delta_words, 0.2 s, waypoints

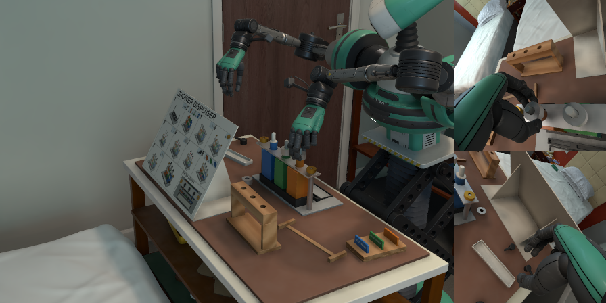R 15 572 1826, 0 100 0, -54 0 -84, 37, tips 15 21 124, 24 73 125, 6 73 125, -10 40 67, -21 39 60. L 197 641 1454, -1 100 1, 54 0 84, 25, tips 15 -26 124, 24 -65 125, 6 -65 125, -10 -43 56, -22 -42 51. Base. Camera 1627, 0 40 92, 100 1 0

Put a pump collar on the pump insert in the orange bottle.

R right 0 close 1t500500500i500500499m500499500r499500500l499500500 L down 4 cw 6 close 15t503474491i498514496m500513494r500500500l501501501 B500500500
